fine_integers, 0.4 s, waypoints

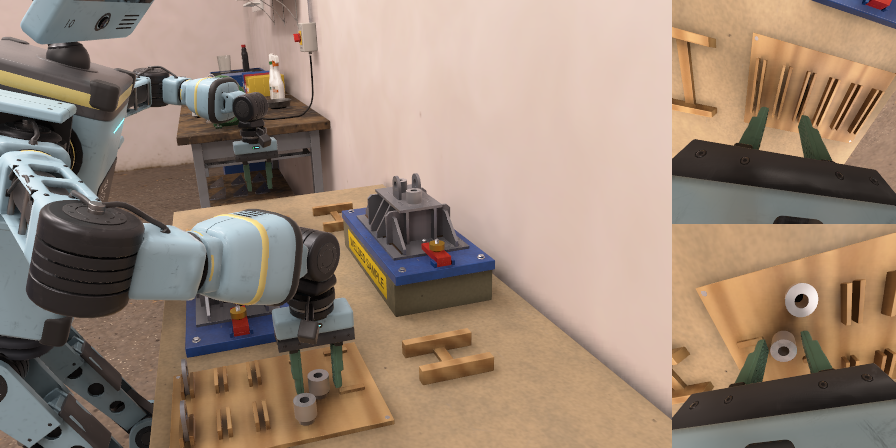R 416 -398 26, -1 0 -100, -100 1 1, 47. L 427 381 130, 0 -1 -100, -100 -1 0, 43. Base. Camera 303 -1133 536, 20 92 -33, 97 -23 -7
41556,-39829,2562,22093,-22279,-51,4668,42657,38125,12960,22216,-22100,26,4333,0,0,0

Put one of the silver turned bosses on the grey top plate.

41587,-39805,2608,22101,-22284,-49,573,42655,38128,12956,22217,-22098,26,4333,-7,0,0
